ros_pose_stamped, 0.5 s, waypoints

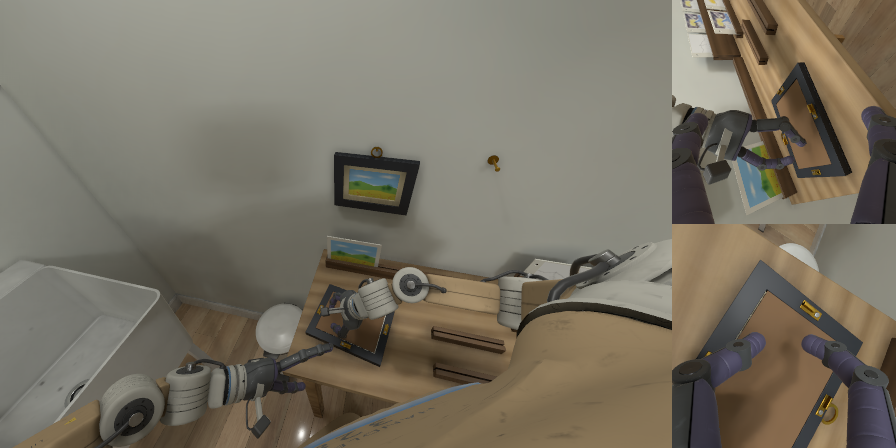R 366 -208 68, 43 21 -88, 86 -38 33, 30, tips 0 -24 146, 0 23 147. L 256 -90 147, -18 -85 -49, 1 50 -87, 126, tips 0 75 146, 0 -74 147. Base. Head -31 43. Camera 85 -45 740, 62 -38 -69, -52 -85 0
right_pose: {position: {x: 0.3660, y: -0.2082, z: 0.0678}, orientation: {x: 0.794, y: 0.556, z: 0.244, w: 0.039}}
right_gripper: {position: 0.0301}
right_thumb: {thumb_x: 0.0000, thumb_y: -0.0239, thumb_z: 0.1458}
right_index: {index_x: 0.0000, index_y: 0.0228, index_z: 0.1465}
left_pose: {position: {x: 0.2564, y: -0.0903, z: 0.1473}, orientation: {x: -0.047, y: -0.863, z: 0.498, w: 0.076}}
left_gripper: {position: 0.1261}
left_thumb: {thumb_x: 0.0000, thumb_y: 0.0746, thumb_z: 0.1460}
left_index: {index_x: 0.0000, index_y: -0.0741, index_z: 0.1465}
base: {forward: 0.0000, left: 0.0000, turn_left: 0.000}
head: {pan: -0.549, tilt: 0.759}

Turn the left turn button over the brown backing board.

right_pose: {position: {x: 0.4052, y: -0.1932, z: 0.0569}, orientation: {x: 0.581, y: 0.811, z: 0.069, w: 0.025}}
right_gripper: {position: 0.0146}
right_thumb: {thumb_x: 0.0000, thumb_y: -0.0163, thumb_z: 0.1458}
right_index: {index_x: 0.0000, index_y: 0.0137, index_z: 0.1466}
left_pose: {position: {x: 0.2562, y: -0.0897, z: 0.1473}, orientation: {x: -0.048, y: -0.863, z: 0.498, w: 0.076}}
head: {pan: -0.547, tilt: 0.760}
